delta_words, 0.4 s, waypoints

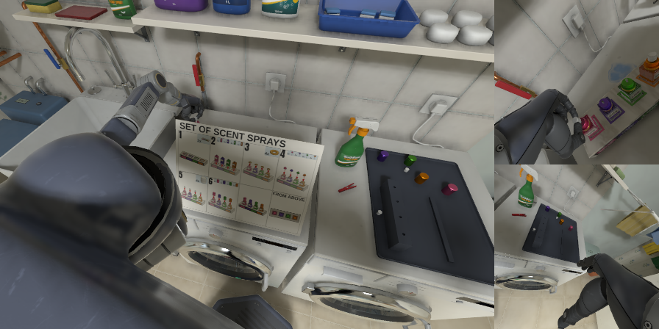R 462 419 -48, 0 100 0, 63 0 78, 96, tips 15 -12 123, 21 106 124, 4 106 125, -13 107 122, -28 104 102. L -207 574 676, 0 100 0, -61 0 -79, 2, tips 18 -34 106, 18 -57 108, 7 -45 62, -10 -43 56, -22 -41 51. Base. Head 39 52. Camera 674, 0 79 62, 100 0 0

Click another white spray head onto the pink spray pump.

R right 1 tipaway 0t500500500 L down 8 tipaway 0 close 2t501492496i502510494m500501501r500500500l501501501 B500499500
